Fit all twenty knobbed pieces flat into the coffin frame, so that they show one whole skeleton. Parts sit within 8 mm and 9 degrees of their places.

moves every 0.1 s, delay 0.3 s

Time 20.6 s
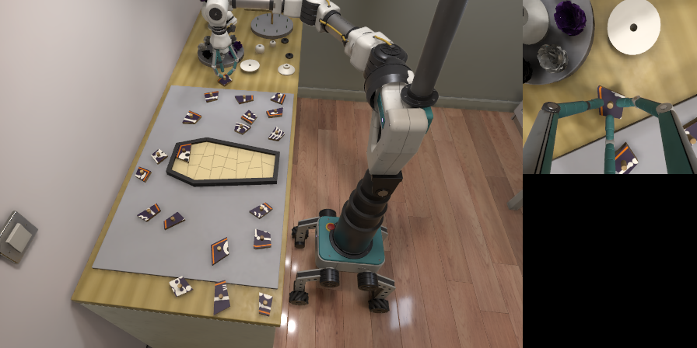C553 R456718551499600507543506410025t500481699i516509699m484509699e547648549

hold
R501498499
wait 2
R502504498t500504500i497498500m504498500
R502510498
R502513498t500504500i497498500m504498500
R502511499499500500500t500504500i497498500m504498500
Rt500504500i497498500m504498500
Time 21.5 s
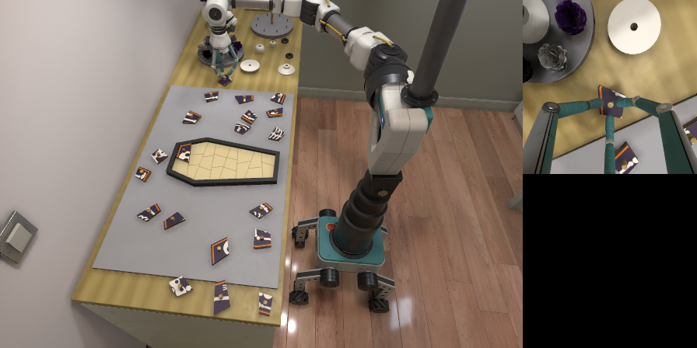C553 R456718551499600507543507410024t500482699i516509699m484509699e546648549

R501502499t500504500i497498500m503498500
Rt500506498i493496498m507495497
Rt500515494i481489492m520488491
R501498498t500513495i484491493m518489492
R501497498
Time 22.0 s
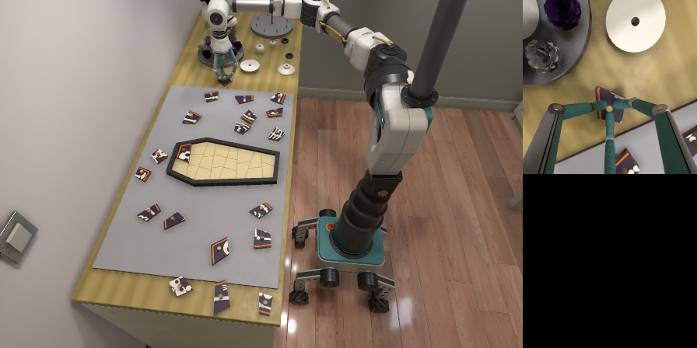C553 R456723551499600506543506410011t500488699i511506699m490506700e547650549

R501493498t500514495i483490492m518488491
R501489498m519488491
R500480494501501500500t500513495m518489492
R499473487500502500500i484491493m517489492
R497469472500506500500
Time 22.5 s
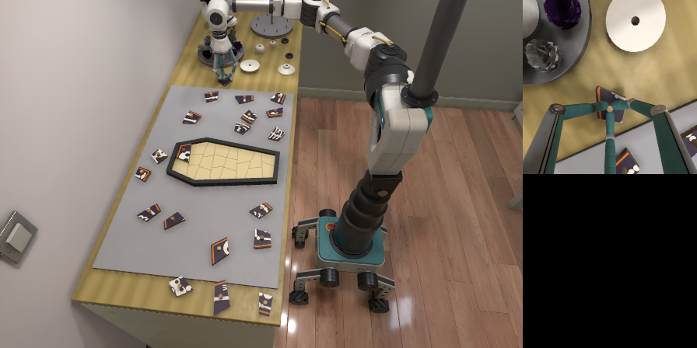C553 R456722551499600506543506410006t500490698i508505698m492505699e547649549

R494471456500509500500
R492479438500513500500e480491488
R489486425500515500500e473492483
R488493418500517500500
R487496415500518500500
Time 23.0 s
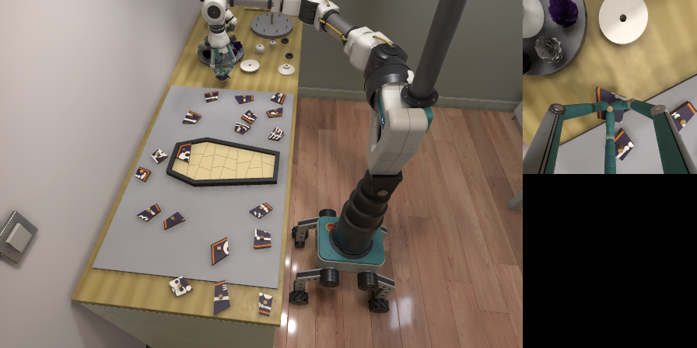C553 R455713543499600506538506408006t500490698i508505698m492505699e544646548

R487499414499519500500
R488499414499519500500
R488499414499519500500
R488499414500518500500
R487499414500518500500
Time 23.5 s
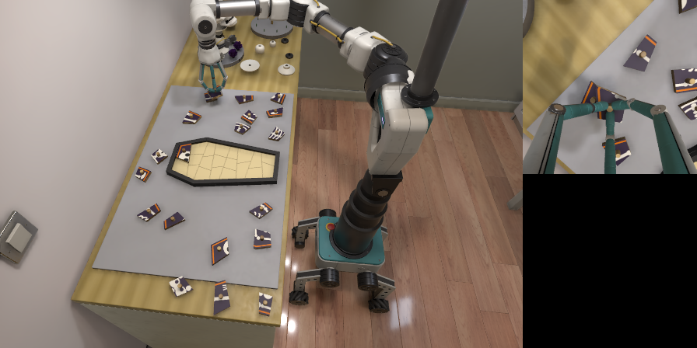C553 R449710510501600506514506401006t500490698i508505698m492505699e531644539

R487499414500518500500e462498451
R488498418499518500500
R489499423500516500500
R492504437500514500500
R494509452500510500500
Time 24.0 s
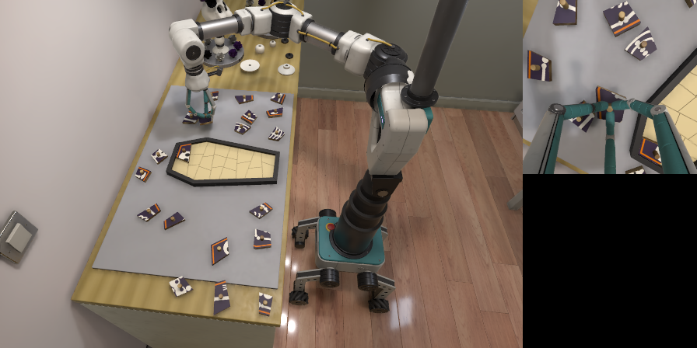C553 R444710473503600506487506401006t500490698i508505698m492505699e514644520

R497511471499507501500
R499510485
R500506494
hold
hold
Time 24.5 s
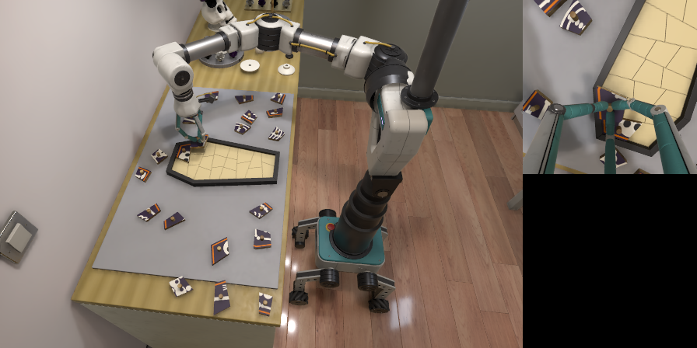C553 R439713447504600505467506406006t500491698i508505698m492505699e504645502

Rt500512496m516488492
R501499500501500500500
hold
R501499499
R501500499500499500500
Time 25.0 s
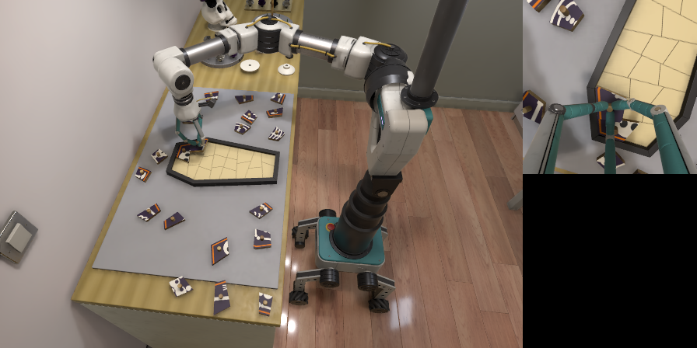C553 R439714446504600504467505406006t500490698i508505698m492505699e503646502

R501502499500498500500t500512496i485491493m516489493
R501504500
R501506500
R501506500
R500506499
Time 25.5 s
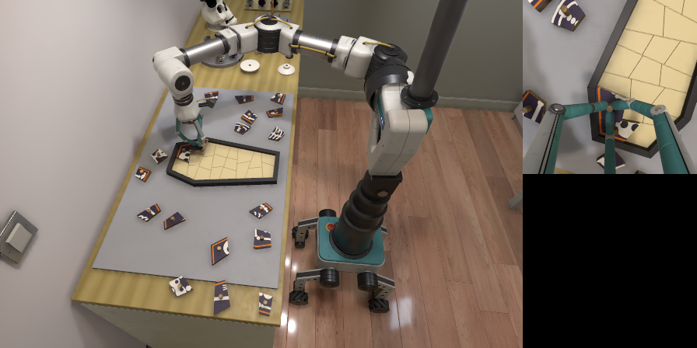C553 R439715446504600505468506405006t500490699i508505698m492505699e503646502

R500504500
R499502500
hold
hold
R501499499
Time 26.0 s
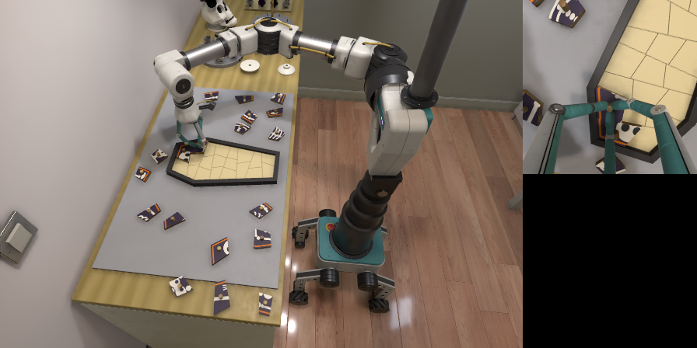C553 R439718447504600505469506405006t500490699i508505698m492505699e503647502

hold
Rt500511496i486492494m515489493
hold
hold
R501499500
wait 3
Rt500506498i493495497m508494497
Rt500501500i500500501m500500501
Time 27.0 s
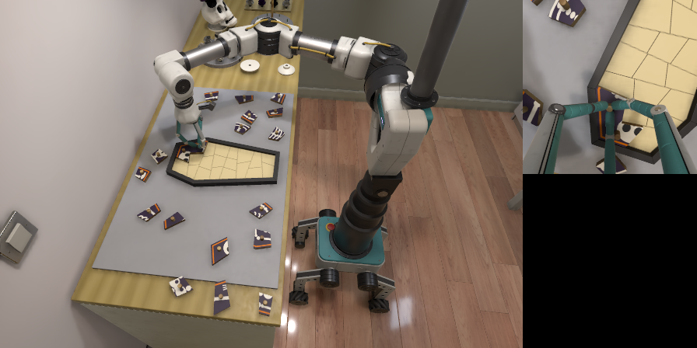C553 R439718447504600505469506405006t500490699i508505698m492505699e503647502

R501498499t500499500i501501500m499500500
R501497499t500498500i501501500m499501500
R501494499t500498499i502501499m498501499
R502491498t500497500
R507486496500498500500t500494500i505503500m494503500
R514483492499496500500t500495501i505503501
R525484485499492500500t500496501
R536488478498488501500i503501501
R549494471498483501500
